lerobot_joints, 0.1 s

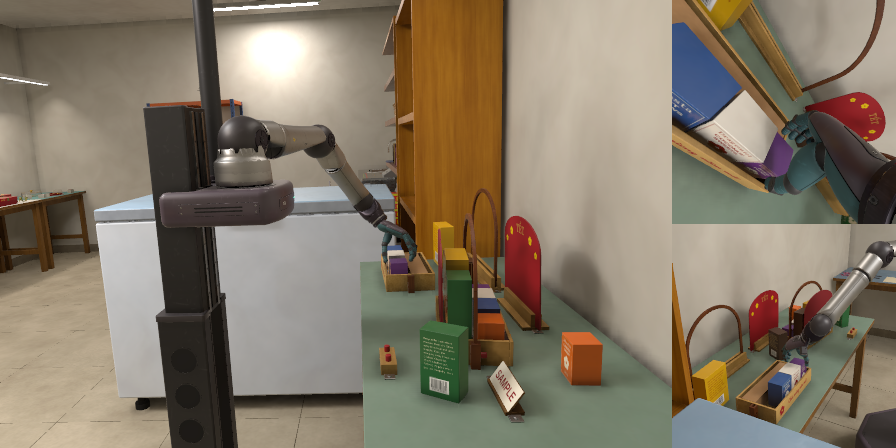R joints -67 92 -3 36 -46 61 84, 432 528 105, 3 -34 -94, 100 5 1, 72, tips 15 3 124, 21 90 125, 4 90 125, -12 91 122, -27 91 109. Torso joints 893. Base. Camera 375 -1128 523, -9 98 -17, 100 8 -5
{"j1.pos": -67.1, "j2.pos": 91.6, "j3.pos": -2.6, "j4.pos": 35.9, "j5.pos": -46.5, "j6.pos": 60.7, "j7.pos": 84.3, "grip.pos": 75, "thumb_x.pos": 15.4, "thumb_y.pos": 3.2, "thumb_z.pos": 124.4, "index_x.pos": 21.1, "index_y.pos": 90.1, "index_z.pos": 125.4, "middle_x.pos": 3.8, "middle_y.pos": 89.9, "middle_z.pos": 125.2, "ring_x.pos": -12.3, "ring_y.pos": 90.8, "ring_z.pos": 121.8, "little_x.pos": -27.1, "little_y.pos": 90.6, "little_z.pos": 108.6, "t1.pos": 893.2, "forward.pos": 0.0, "left.pos": 0.0, "turn_left.pos": 0.0}

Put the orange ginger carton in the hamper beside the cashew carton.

{"j1.pos": -66.6, "j2.pos": 80.3, "j3.pos": -4.8, "j4.pos": 52.0, "j5.pos": -50.6, "j6.pos": 52.7, "j7.pos": 92.3, "grip.pos": 85, "thumb_x.pos": 15.4, "thumb_y.pos": -1.8, "thumb_z.pos": 124.4, "index_x.pos": 21.1, "index_y.pos": 94.8, "index_z.pos": 125.3, "middle_x.pos": 3.8, "middle_y.pos": 95.7, "middle_z.pos": 125.2, "ring_x.pos": -12.3, "ring_y.pos": 95.4, "ring_z.pos": 121.7, "little_x.pos": -28.1, "little_y.pos": 96.6, "little_z.pos": 106.6, "t1.pos": 893.4, "forward.pos": 0.0, "left.pos": 0.2, "turn_left.pos": 0.0}
